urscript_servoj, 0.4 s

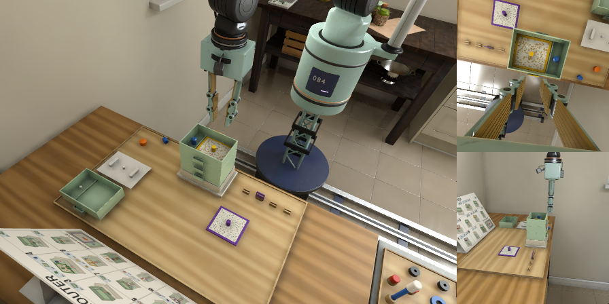R joints 17 38 111 0 30 -21, 719 -209 232, 1 0 -100, 7 -100 0, 38. Torso joints 259. Base. Camera 1316 78 784, -63 -26 -73, -47 88 9
servoj([0.2945, 0.6654, 1.9370, -0.0013, 0.5273, -0.3614])
rq_move(200)
set_torso([0.259])
set_base([0.000, 0.000, 0.0000])

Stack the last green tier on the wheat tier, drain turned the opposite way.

servoj([0.2953, 0.6657, 1.9367, -0.0006, 0.5275, -0.3628])
set_base([0.000, -0.042, -0.0002])
